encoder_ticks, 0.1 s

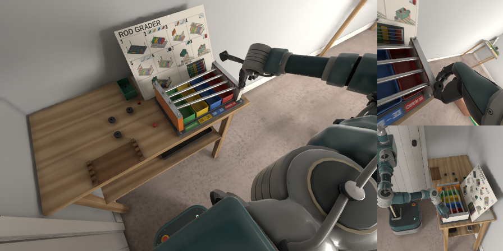R joints 92 92 -112 109 -137 64 -93, 435 -512 112, 0 0 -100, 60 -80 0, 24, tips 16 27 125, 24 66 125, 6 67 126, -10 41 66, -21 39 60. Torso joints 701. Base. Head -32 59. Camera 109 -43 627, 44 -27 -85, -53 -85 0
3097,3098,772,3287,495,2773,986,24,16,27,125,24,66,125,6,67,126,-10,41,66,-21,39,60,701,0,0,2048,1683,2714

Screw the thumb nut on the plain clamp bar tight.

3094,3105,774,3286,497,2753,961,15,17,38,122,23,64,124,6,63,124,-10,41,63,-21,39,57,701,0,0,2048,1684,2714
